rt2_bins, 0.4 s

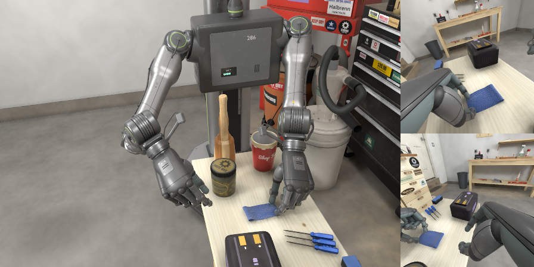R 788 -273 98, 0 57 -82, 100 0 0, 15, tips 18 32 148, 18 79 150, 8 52 88, -12 48 79, -25 46 71. L 787 -74 18, 1 -35 -94, -100 -3 0, 13, tips 18 -34 148, 19 -78 149, 7 -52 88, -12 -48 79, -25 -46 71. Camera 1426 -353 714, -83 10 -55, 16 98 -6

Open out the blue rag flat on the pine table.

0 128 128 128 128 128 128 220 128 128 128 128 128 128 128 128 128 128 128 128 128 128 128 128 128 128 128 128 128 255 129 116 125 130 141 124 128 128 125 128 128 125 128 128 126
